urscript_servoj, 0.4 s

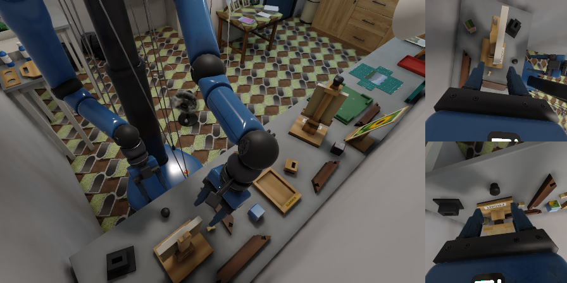R joints -20 -16 107 -12 -57 19, 447 -122 921, 58 3 -81, -7 100 -1, 62. L joints -14 48 55 28 -98 118, 663 -37 1116, -5 -46 -88, -99 -12 12, 51. Torso joints 828. Base. Camera 821 -141 1639, -51 35 -79, 53 85 3
servoj([-0.3528, -0.2824, 1.8739, -0.2050, -0.9995, 0.3377]) # right
rq_move(87) # right
servoj([-0.2455, 0.8366, 0.9669, 0.4841, -1.7088, 2.0580]) # left
rq_move(117) # left
set_torso([0.828])
set_base([0.000, 0.000, 0.0000])

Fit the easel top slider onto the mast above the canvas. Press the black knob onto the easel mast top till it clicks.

servoj([-0.3720, -0.2177, 1.6465, -0.2910, -0.8539, 0.4932]) # right
servoj([-0.1760, 0.7462, 1.0660, 0.3015, -1.8163, 1.7611]) # left
rq_move(71) # left
set_base([0.000, 0.000, -0.0002])
